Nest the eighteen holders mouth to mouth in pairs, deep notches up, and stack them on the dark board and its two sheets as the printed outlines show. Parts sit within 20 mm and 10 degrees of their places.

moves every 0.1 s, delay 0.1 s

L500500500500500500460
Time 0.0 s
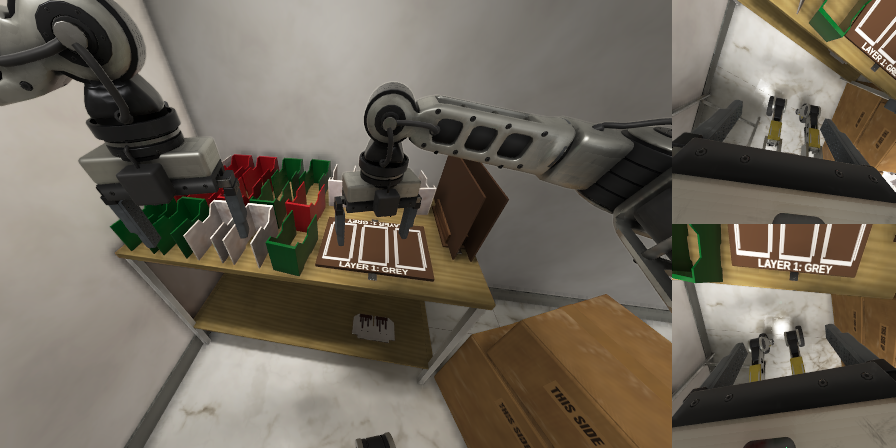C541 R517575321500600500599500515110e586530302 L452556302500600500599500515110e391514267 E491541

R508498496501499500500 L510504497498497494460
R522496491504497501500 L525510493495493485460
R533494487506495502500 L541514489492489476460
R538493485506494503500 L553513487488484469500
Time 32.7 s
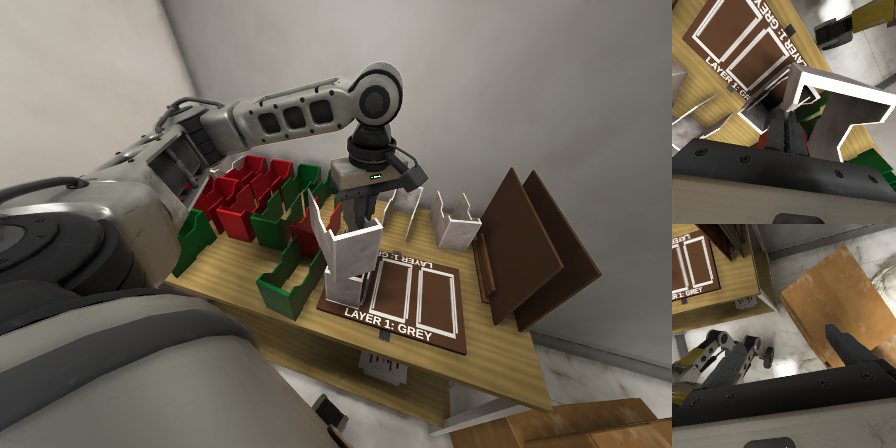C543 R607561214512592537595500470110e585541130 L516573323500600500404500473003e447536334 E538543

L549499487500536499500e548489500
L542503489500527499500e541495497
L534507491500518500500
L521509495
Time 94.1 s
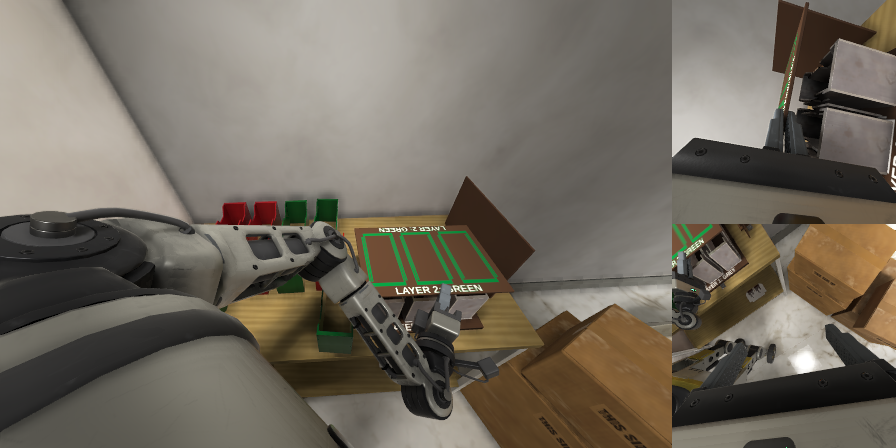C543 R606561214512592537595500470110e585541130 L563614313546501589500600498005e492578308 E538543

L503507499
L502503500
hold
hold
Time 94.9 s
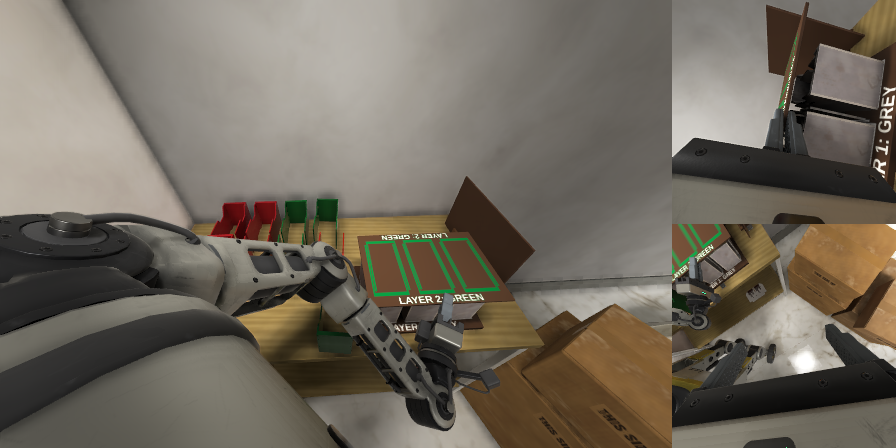C543 R606561214512592537595500470110e585541130 L564620311546500589499600500005e492582303 E538543

L499515499
L499511500
L499507500
L500504500
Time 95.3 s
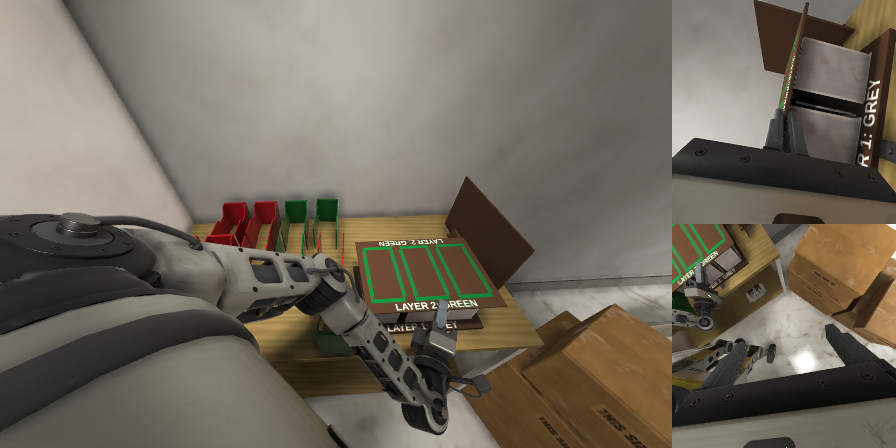C543 R606561214512592537595500470110e585541130 L564627311545500589499600501005e492586298 E538543

L500502500500500501516
hold
L500501500501500500500
hold
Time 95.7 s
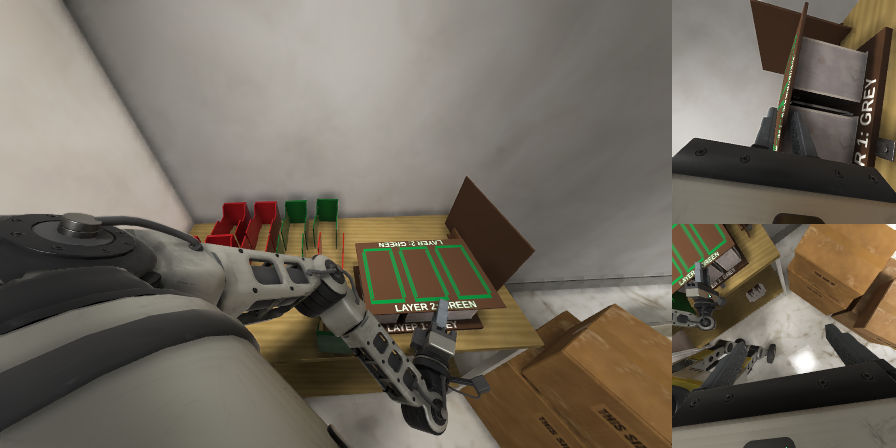C543 R606561214512592537595500470110e585541130 L564627311545500589499600501021e492586298 E538543

hold
hold
L497500493
L493499486499500500500
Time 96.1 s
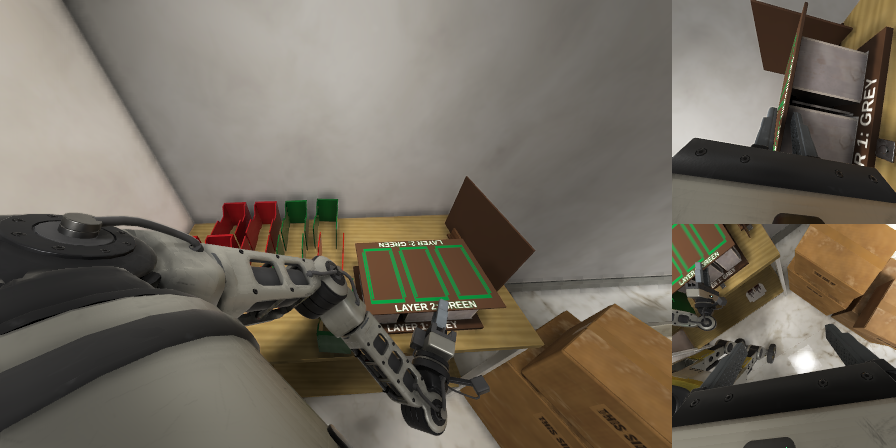C543 R606561214512592537595500470110e585541130 L564627311545499589499600501021e492586298 E538543

L491499482
L491498481500500500496e491509494
L492486483500500500500e487509498
L491473489498500499500e482506506
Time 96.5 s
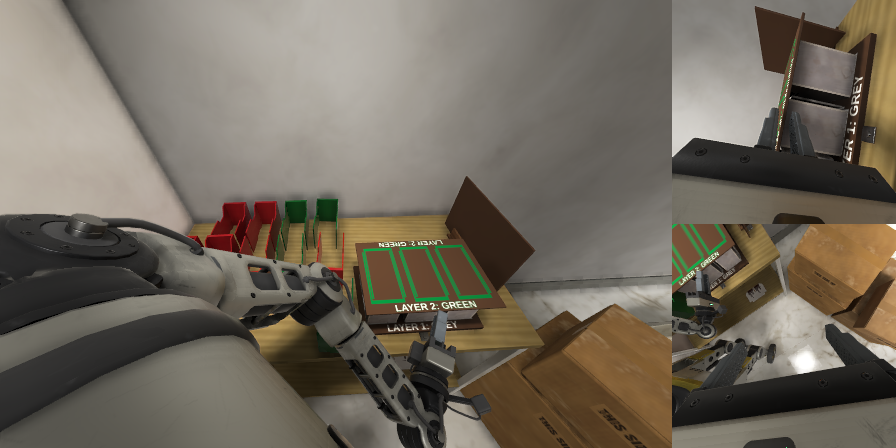C543 R606561214512592537595500470110e585541130 L560625302546500589499600500017e489589296 E538543

L485468506491499496500e468504517
L476473523483498492500e451504521
L468485537475496487500e441501522
L463497543469494484500
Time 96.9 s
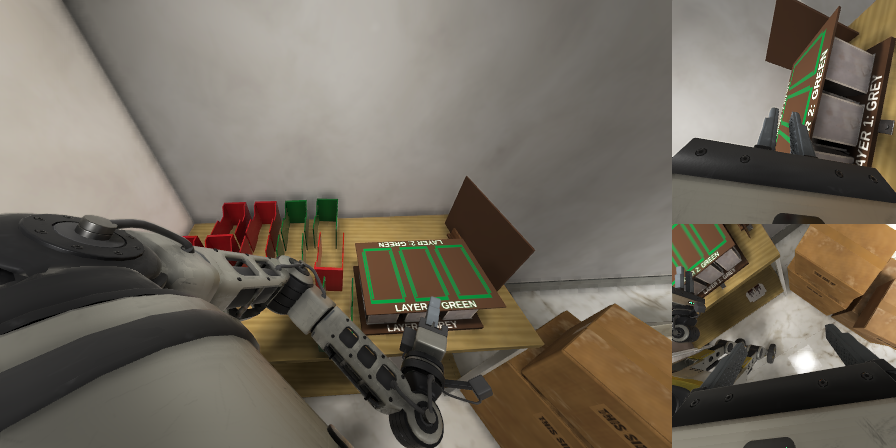C543 R606561214512592538596500470110e585541130 L550614310544517588510597476017e470591304 E538543

L460504546467492483500
L459505546467490484500
L458505545468487485500e445474519
L457505544468484486500e450469517
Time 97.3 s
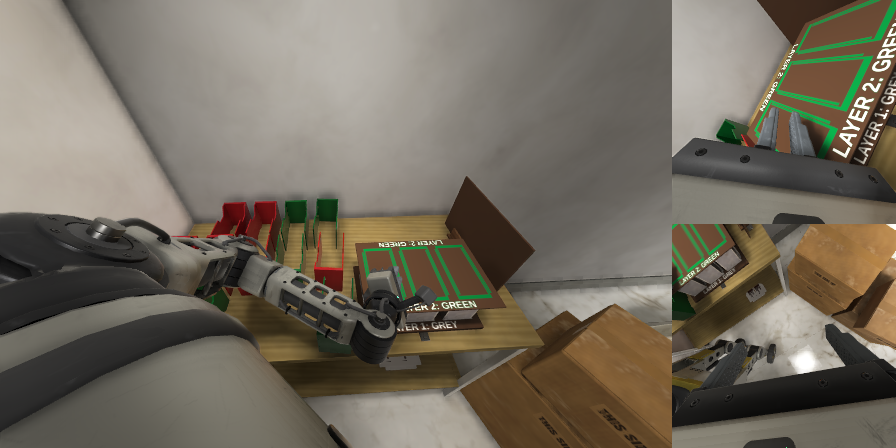C543 R606561214512592538596500470110e585541130 L533616329539549578537569438017e444582313 E538543

L458504544469482488500e454466513
L458504543469481490500e459465509
L457505542470478491500e465465507
L456505542470476493500
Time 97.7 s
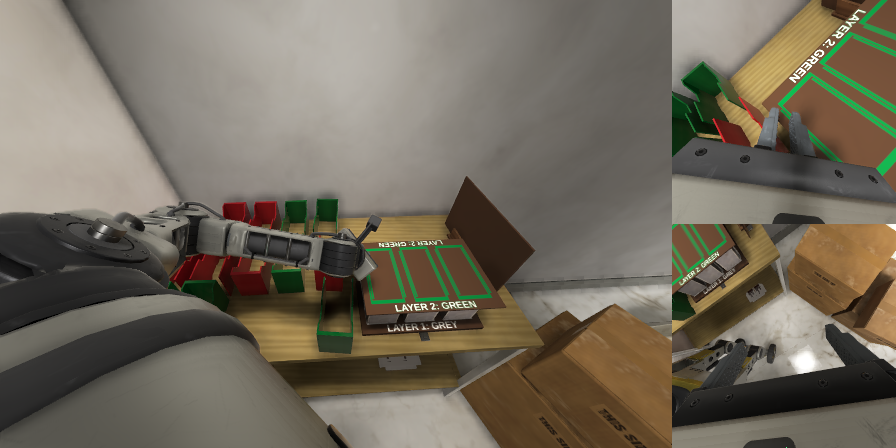C543 R606561214512592537595500470110e585541130 L514618348529575559566529430017e427568318 E538543

L457504542471475495500
L457503541472473496500
L457503541474472499500
L457502541475471501500
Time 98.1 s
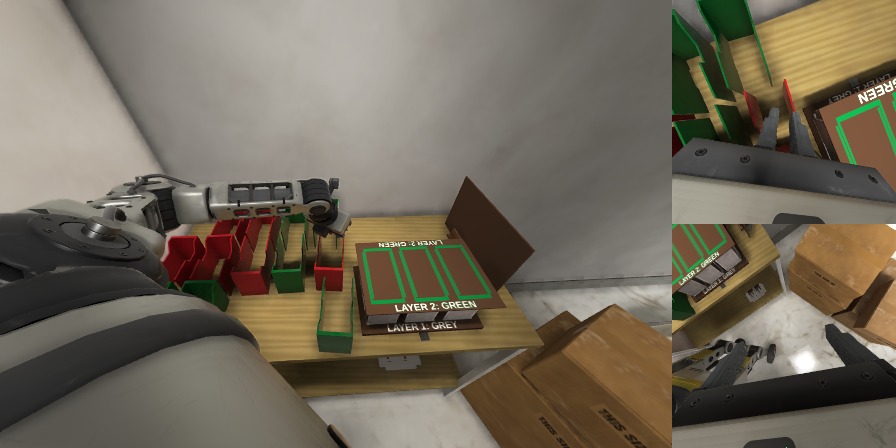C543 R606561214512592537595500470110e585541130 L498619365517592536588502452017e421560319 E538543

L459502538476471503500
L462502535478472505500
L469506529483477505500
L476511522488483504500
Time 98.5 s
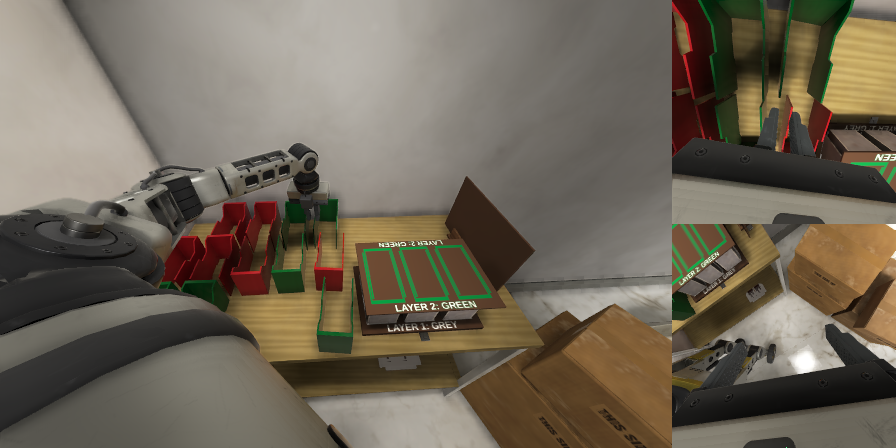C543 R606561214512592537595500470110e585541130 L479620382503600505600497496017e431559325 E538543

L486513512494491503500
L494511505
L498508501
hold
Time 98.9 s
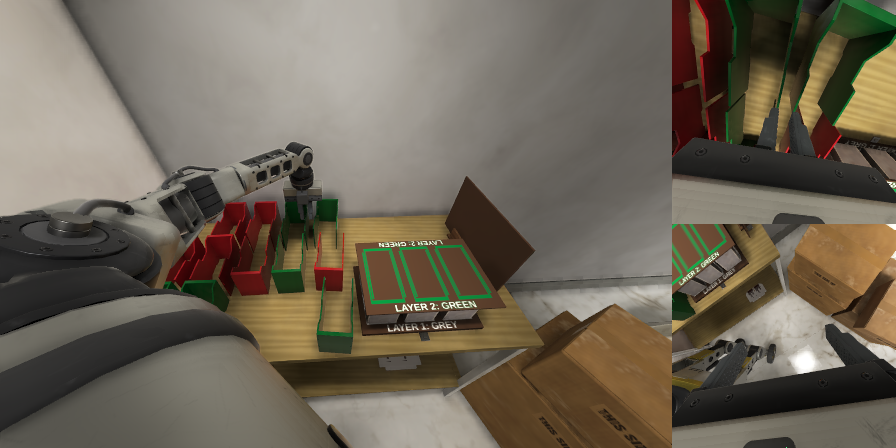C543 R606561214512592537595500470110e585541130 L476625386500600499600500504017e436561326 E538543

L500502500
hold
hold
hold
L496508498
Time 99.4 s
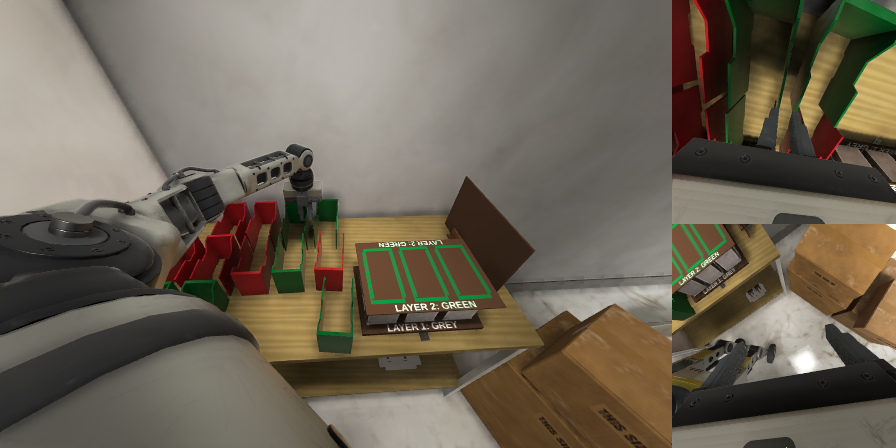C543 R606561214512592537595500470110e585541130 L476625386500600500600500504017e436561326 E538543

L493516496500499500500
L494525497
L498530500
L500526500
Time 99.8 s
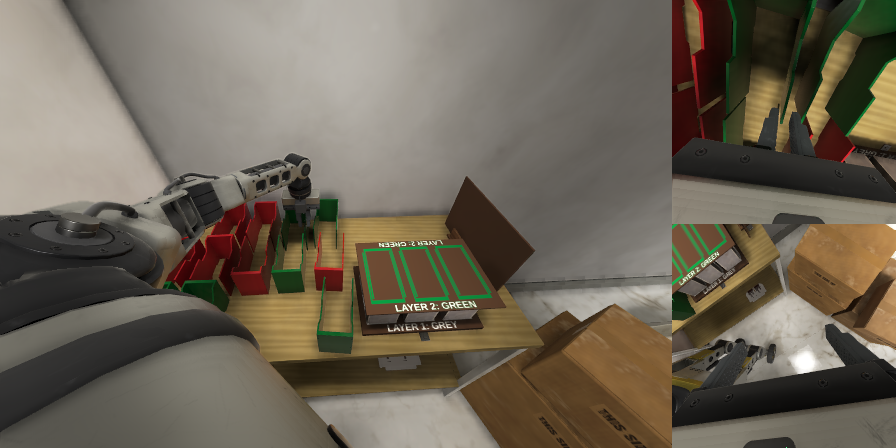C543 R606561214512592537595500470110e585541130 L474635385500600500600500505017e437564325 E538543

L501516500
L500507500
L500503500
L500501500
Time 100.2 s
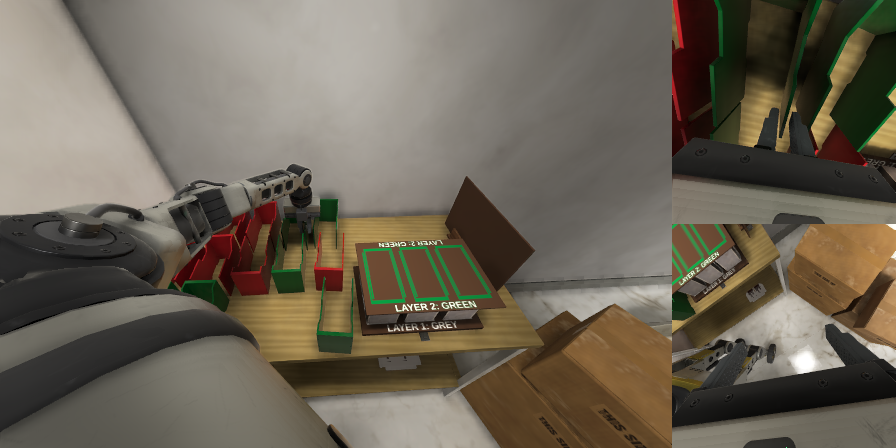C543 R606561214512592537595500470110e585541130 L474639385500600500600500505017e439566324 E538543

hold
L500500500500500500483
hold
hold
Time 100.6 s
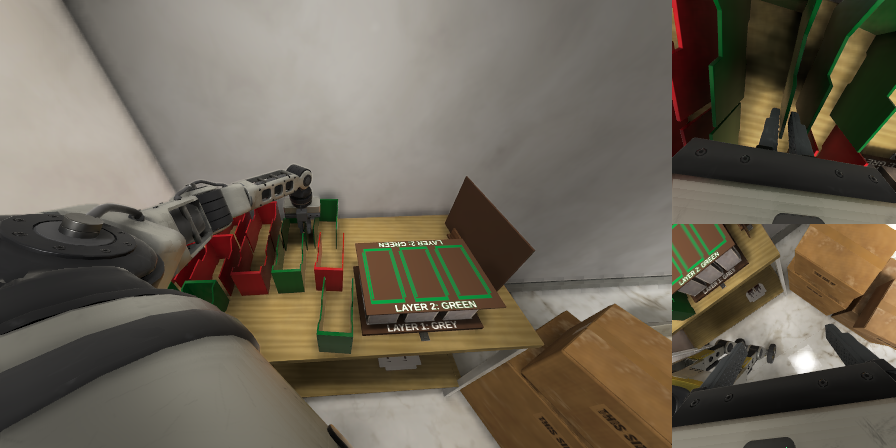C543 R606561214512592537595500470110e585541130 L474640385500600500600500505003e439566324 E538543

hold
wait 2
L500486500
L500470500
L500457501e484481504
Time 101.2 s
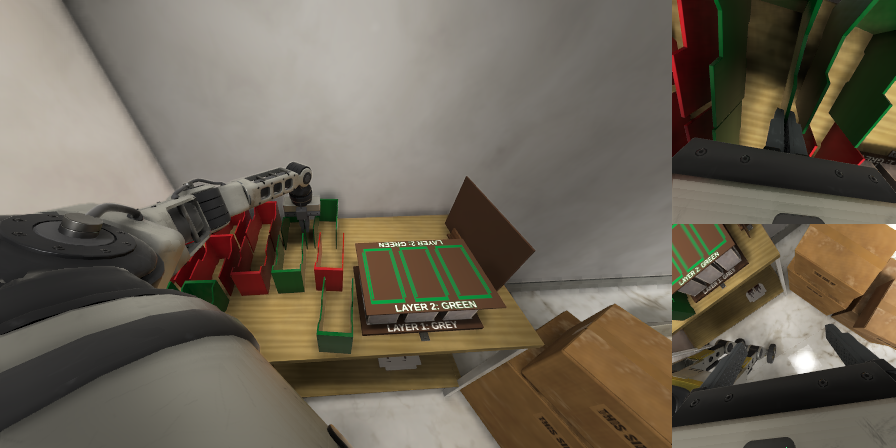C543 R606561214512592537595500470110e585541130 L474636384500600500600500505003e438565324 E538543

L501451500
L500448500
L502449499
L512454493
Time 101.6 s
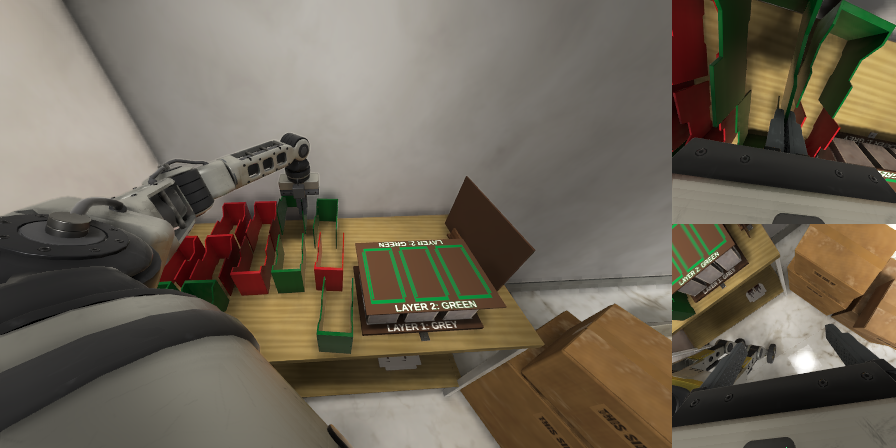C543 R606561214512592537595500470110e585541130 L474615384500600500600500505003e432557326 E538543

L525462485
L537476477
L544489472
L547495470
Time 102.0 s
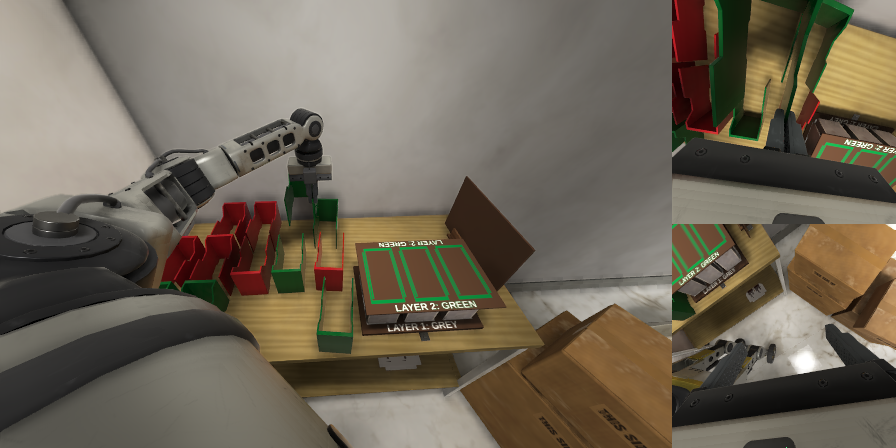C543 R606561214512592537595500470110e585541130 L486601377500600500600500505003e433554327 E538543

L547495470
L547495470
L547496470e529505504
L547496471e532504504
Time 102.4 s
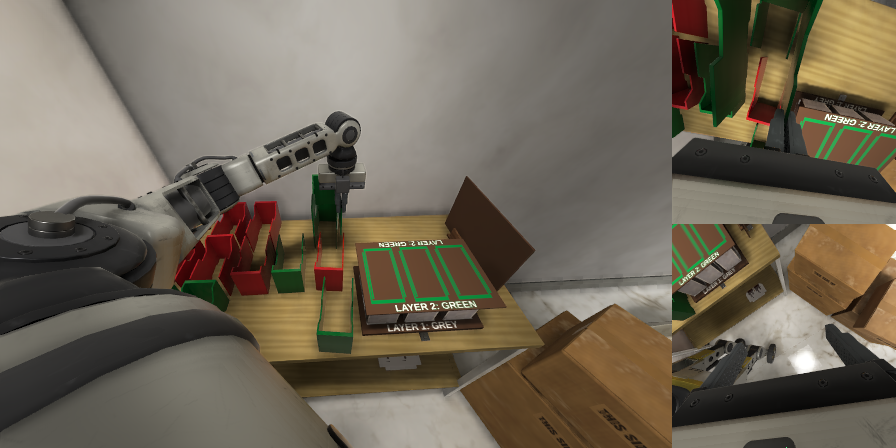C543 R606561214512592537595500470110e585541130 L506599364500600500600500505003e443558329 E538543

L547495471e535505502
L547495470e536500502
L547495470e536494502
L547495470e538494500
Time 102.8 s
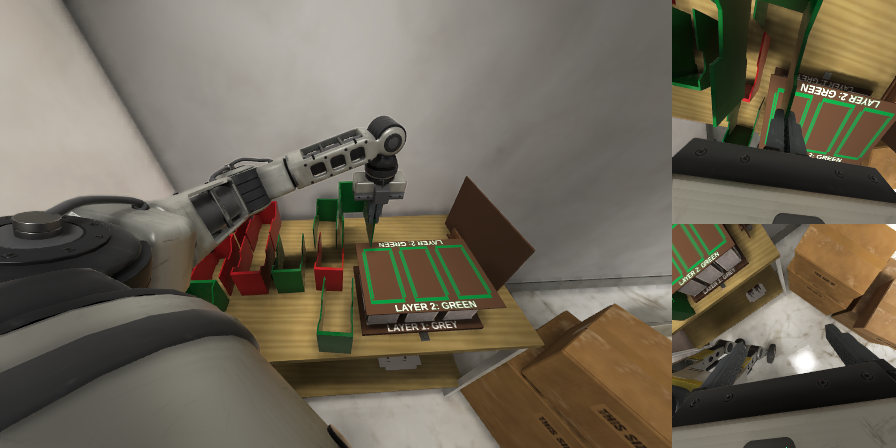C543 R606561214512592537595500470110e585541130 L529597349500600500600500505003e462558330 E538543

L547495470e540491499
L547495470e541491496
L546495471e543494491
L546496470e545495487
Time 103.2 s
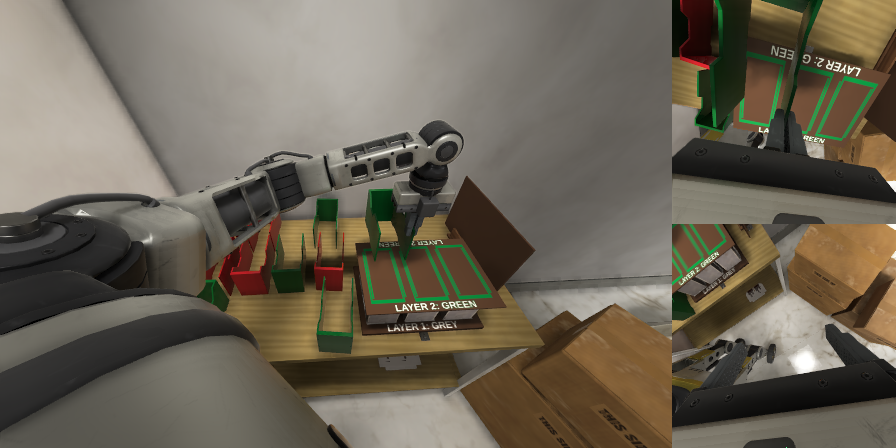C543 R606561214512592537595500470110e585541130 L549595336500600499600500505003e479555328 E538543

L546497471501500500500
L542501474
L534505478
L521508487
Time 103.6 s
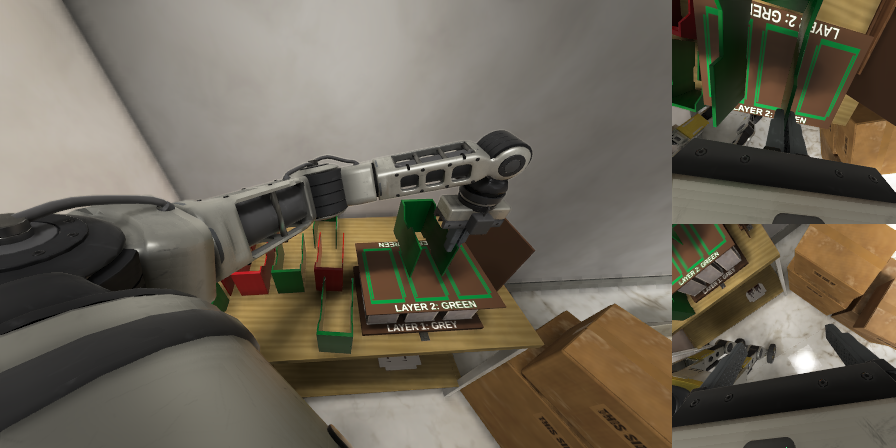C543 R606561214512592537595500470110e585541130 L567596325500600500600500505003e496554321 E538543

L509509494
L502507498
L501503500
hold
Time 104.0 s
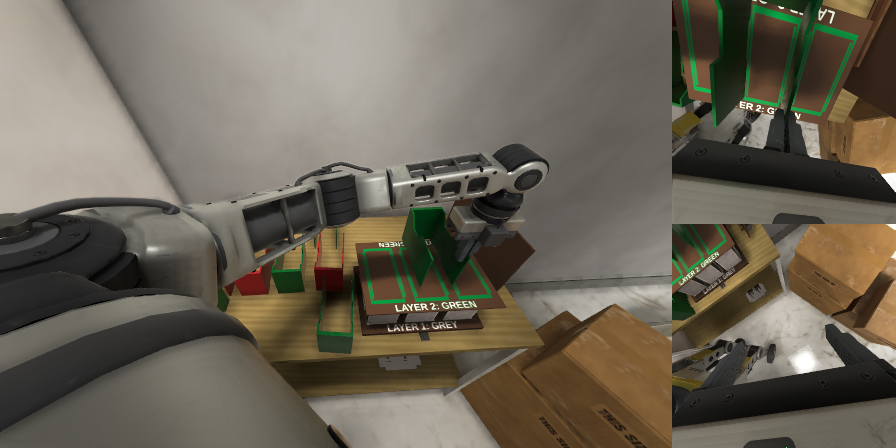C543 R606561214512592537595500470110e585541130 L570599323500600500600500505003e499555319 E538543

L500500500
hold
hold
L500503501500499501500
L500507502
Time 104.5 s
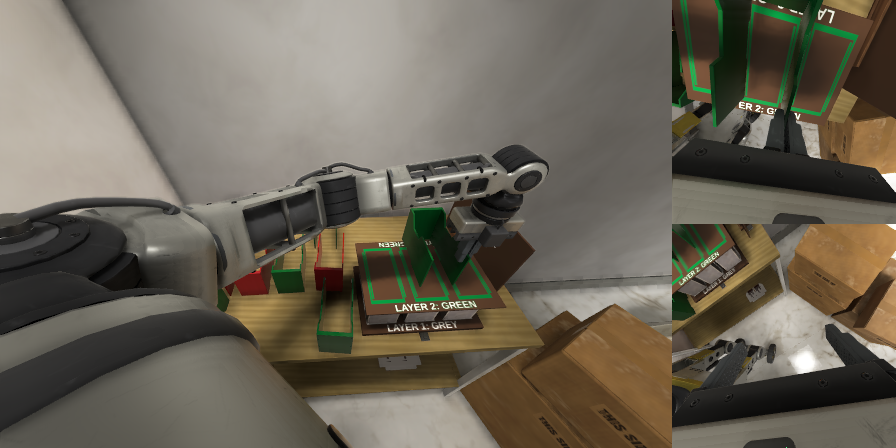C543 R606561214512592537595500470110e585541130 L570600323500600500600500506003e499555318 E538543

L500513501
L500516500500500500500
L500513500
L500507500
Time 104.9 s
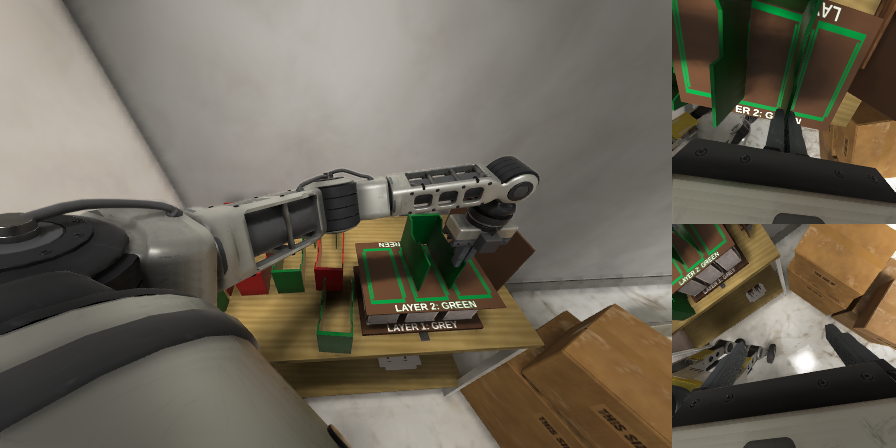C543 R606561214512592537595500470110e585541130 L570605323500600499600501506003e499557318 E538543

L500503500
L500503500500500500511
hold
hold
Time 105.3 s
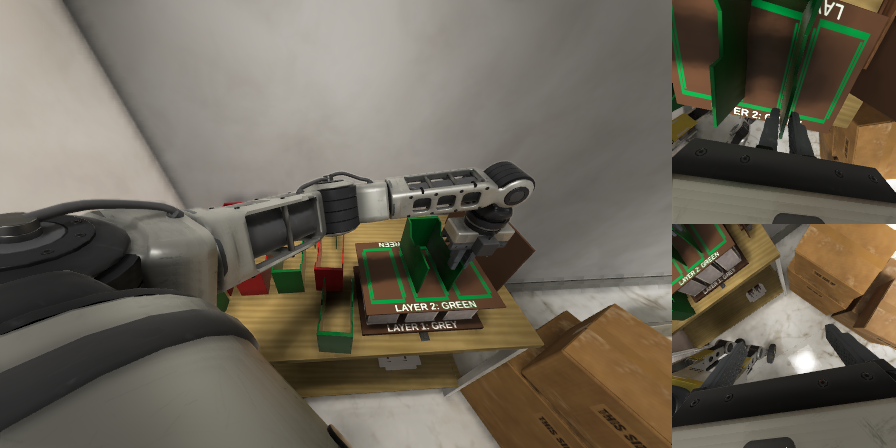C543 R606561214512592537595500470110e585541130 L570607324500600499600500506014e499558317 E538543

hold
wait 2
L500493500
L500485500
L500477500
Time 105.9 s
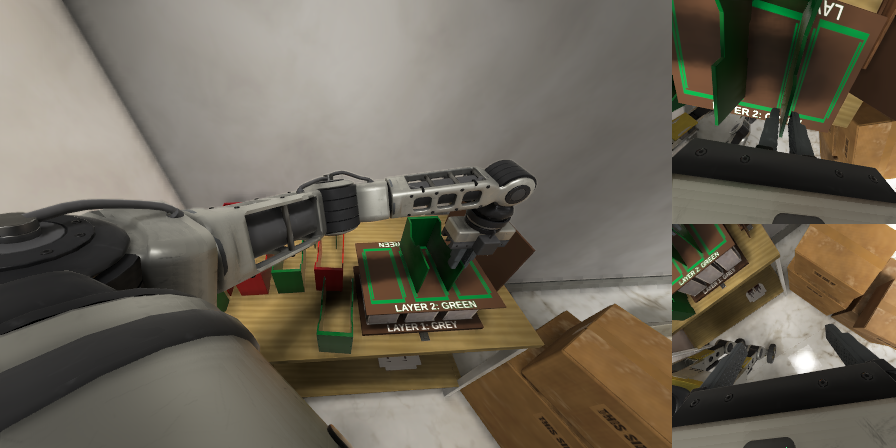C543 R606561214512592537595500470110e585541130 L570604324500600499600500506014e499557318 E538543

L496473500500499500507
L478473500500496500500e481492516
L458477502500492500500e461492526
L443490502500488501500e445492529
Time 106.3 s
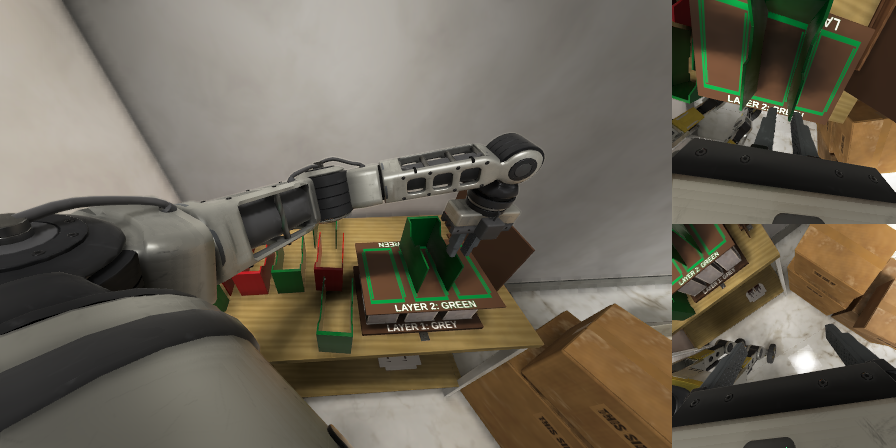C543 R606561214511592537596500470110e585541130 L561593324500600499599500512021e490553324 E538543

L436504501500485501500e438498524
L434511501499483501500e433499518
L433512501499483501500e434500510
L433511501499484501500e432501503
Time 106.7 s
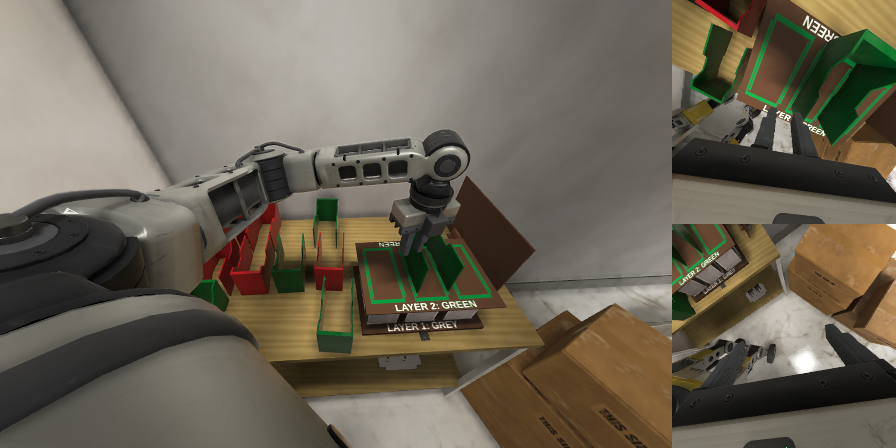C543 R606560214511592537596500470110e585541130 L537595324500600499595500532021e470552331 E538543

L433511501499484500500e432500496
L433511501500483500500e431496490
L434511501500483501500e432489485
L435510501499484501500e435484479
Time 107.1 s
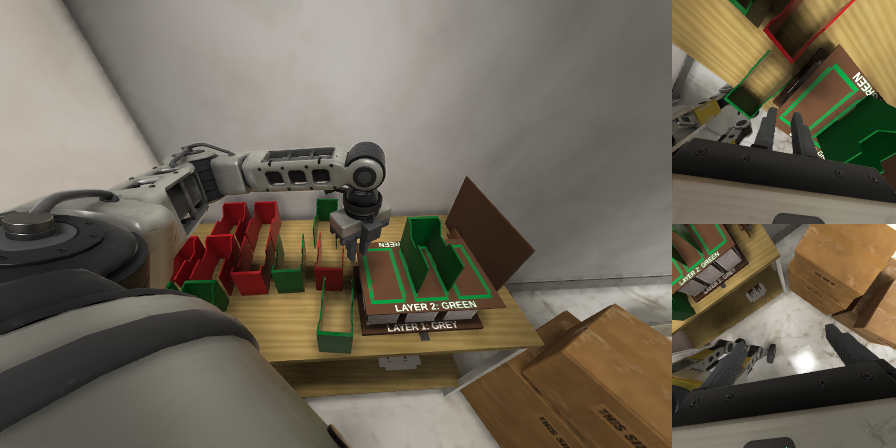C543 R606561214511592537596500470110e585541130 L505600325500600500583500556021e433550329 E538543

L435510501499484501500e435480472
L434510501500484500500e439469466
L434510501500484500500
L434510501500484501500
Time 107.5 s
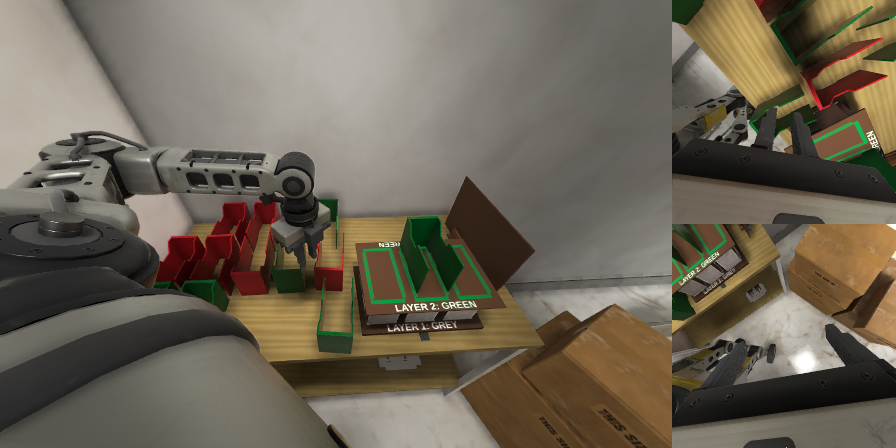C543 R606561214511592537596500470110e585541130 L480604326500600499569500572021e412542319 E538543

L434510502500484501500
L434510502500483501500
L434509502500483500500
L435509502500484500500e487465463
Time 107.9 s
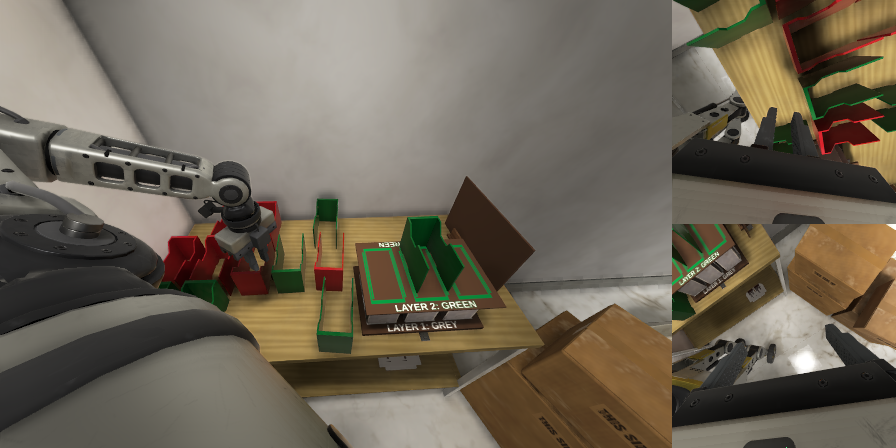C543 R606561214512592537595500470110e585541130 L448609326500600499546501589021e394517297 E538543

L435510502501484500500e491474467
L435510502501484501500
L434510501500484501500
L435510501500484500500
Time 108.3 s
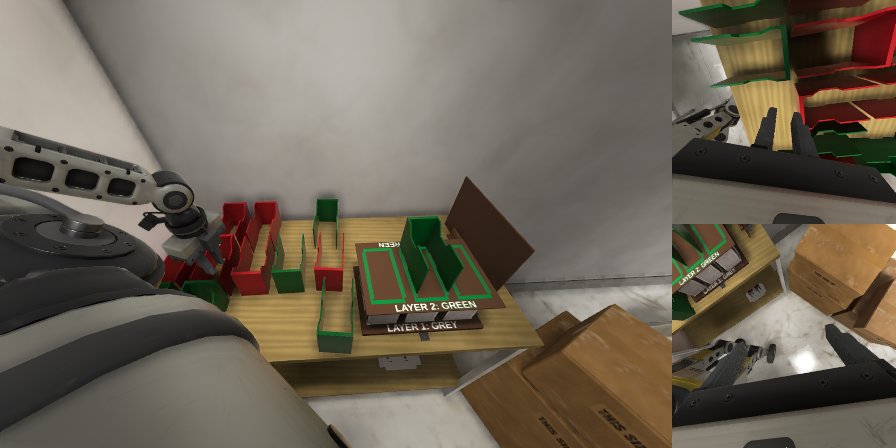C543 R606561214512592537595500470110e585541130 L424613327500600500527500596021e392509287 E538543

L435510501500484500500
L436510502500484501500e495505489
L439511502500485501500
L448513501500489500500
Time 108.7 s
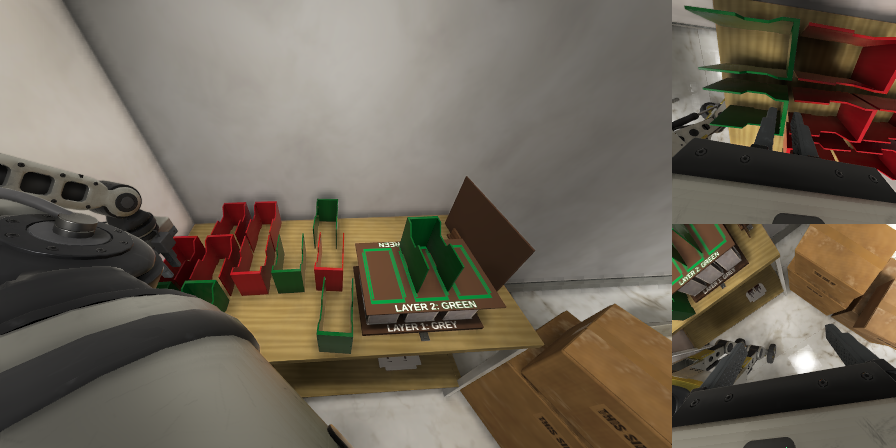C543 R606561214512592537595500470110e585541130 L392618328500600500500500600021e389508280 E538543

L460515501500493500500
L477514501
L491511500500499501500
L497507500
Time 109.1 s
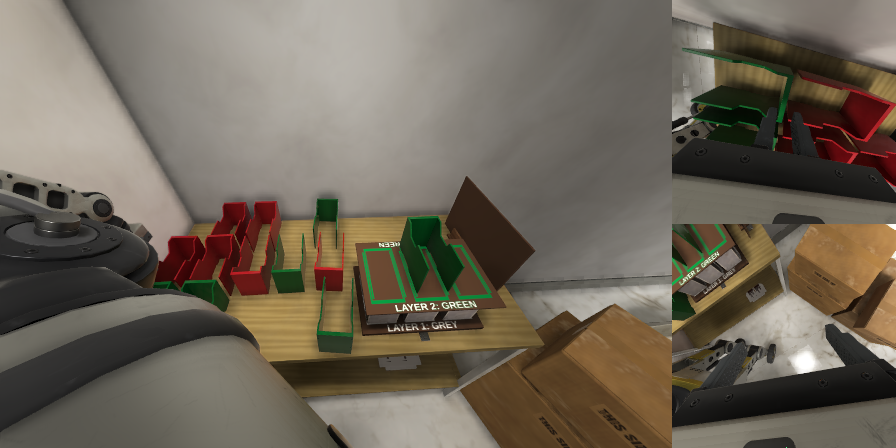C543 R606561214512592537595500470110e585541130 L381623328500600500493500600021e388514282 E538543

L499504500
hold
hold
hold
L498508500
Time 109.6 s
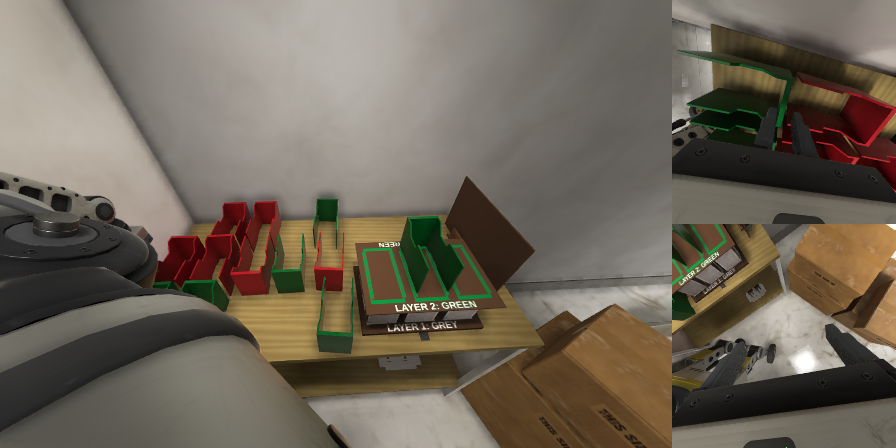C543 R606561214512592537595500470110e585541130 L381624328500600500493500600021e388514282 E538543

L497516499
L498523500
L499525500500501500500
L500520500
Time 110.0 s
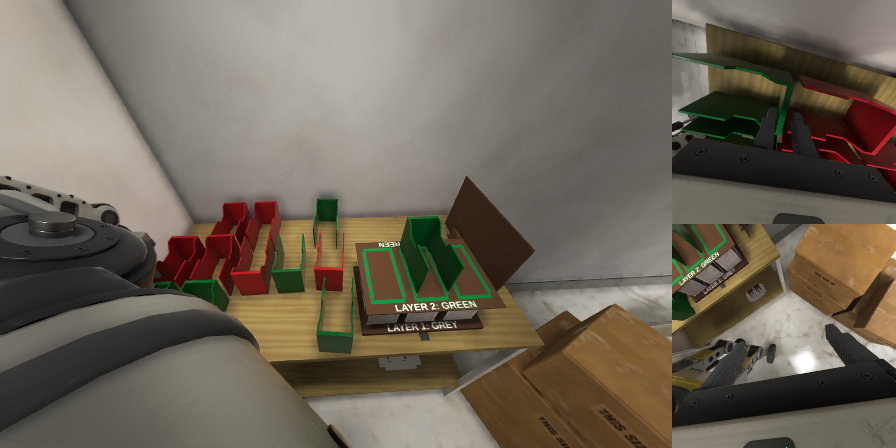C543 R606561214512592537596500470110e585541130 L380632328500600500493500600021e389520287 E538543

L500512500
L500506500
L500503500
hold
